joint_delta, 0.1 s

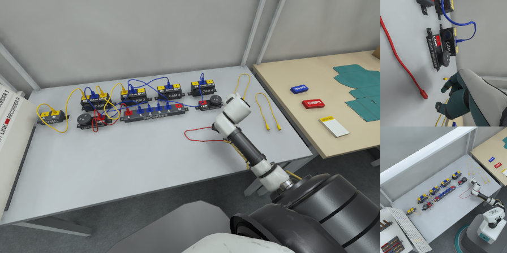R joints 0 32 108 -9 -71 2, 438 -492 837, -4 -64 -77, 100 -6 0, 13, tips 15 27 125, 15 66 125, 7 43 74, -10 40 66, -21 39 59. Torso joints 311. Base. Head -29 50. Camera 87 -43 1403, 52 -31 -80, -48 -88 3

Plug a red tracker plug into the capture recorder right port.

R501420458355541470500t500500500i500500500m500500500r500500499l500500500 B500500500
